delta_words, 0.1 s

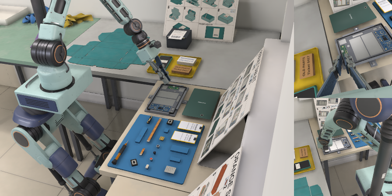R 26 815 1326, 48 85 -23, -44 0 -90, 12. Base. Camera 1642, -4 57 82, 100 8 0

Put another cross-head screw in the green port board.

R left 1 away 2 tipnear 5 cw 10 tipright 7 B500500500
